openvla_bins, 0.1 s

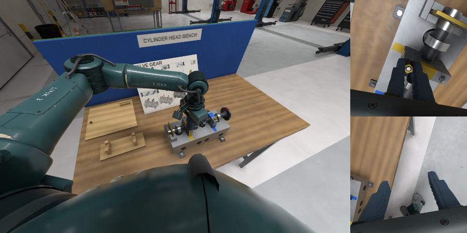R 472 -25 259, 20 44 88, 76 50 -42, 58. L 67 40 509, 0 67 75, -53 -63 57, 12. Base. Head 10 49. Camera 567, 0 -66 -75

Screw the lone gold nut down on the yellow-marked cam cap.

128 128 128 128 128 128 136 128 128 128 128 128 128 0 128 128 128 128 128
